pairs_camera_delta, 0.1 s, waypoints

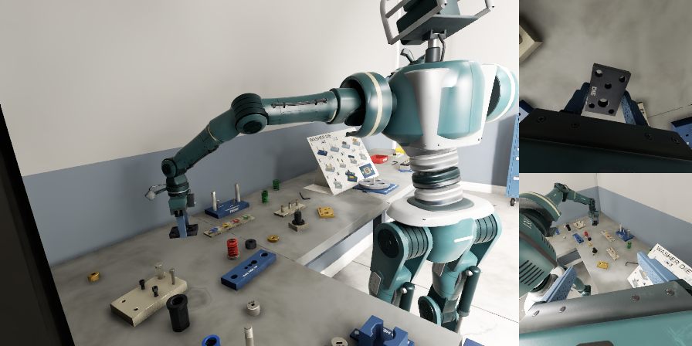R 521 -345 1171, -82 56 -12, -35 -31 88, 110. L -242 182 934, 8 97 24, -12 -23 96, 56. Base. Camera 461, -8 -97 -24

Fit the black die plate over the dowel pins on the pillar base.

R: position x=+1 y=+1 z=+1 | L: position x=+7 y=-43 z=+27 rotation rx=-0.3 ry=-3.9 rz=-1.0 grip=-10 | base forward=+0 left=+0 turn_left=+0.0
